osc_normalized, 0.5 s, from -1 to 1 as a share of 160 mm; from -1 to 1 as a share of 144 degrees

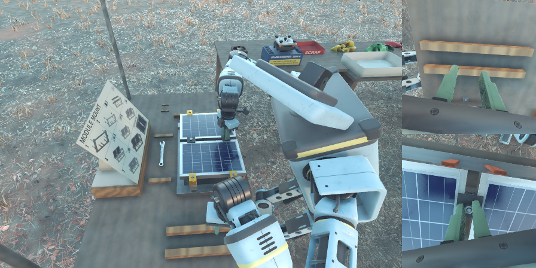R 362 -148 928, -1 1 -100, -52 85 1, 12. L 365 331 989, 1 0 -100, 100 1 1, 34. Base. Camera 405 607 1643, 8 -72 -69, -99 -10 0

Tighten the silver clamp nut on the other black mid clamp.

[0.000, 0.000, 0.000, -0.003, 0.000, -0.415, 0.87, 0.000, 0.000, 0.000, 0.000, 0.000, 0.000, 0.38, 0.000, 0.000, 0.000]
